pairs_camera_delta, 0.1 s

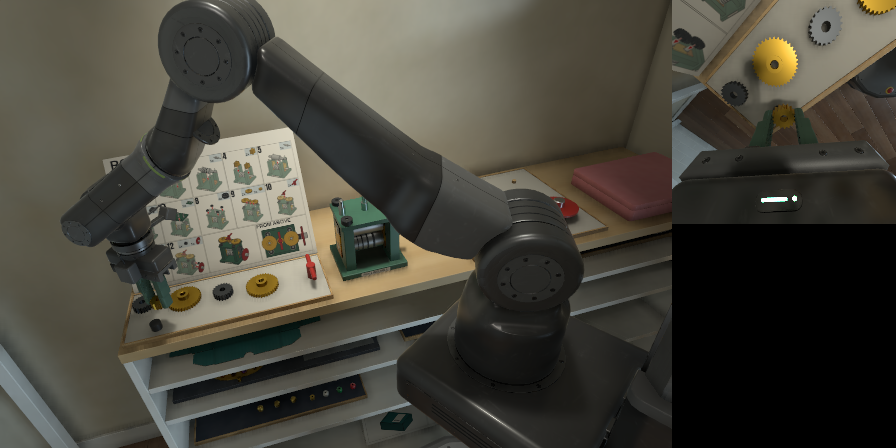R -343 144 838, 8 83 55, 93 13 -34, 29. Camera 629, -9 -83 -55

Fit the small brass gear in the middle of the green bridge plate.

position x=+53 y=-35 z=+5 rotation rx=-0.4 ry=-4.1 rz=-2.8 grip=-29
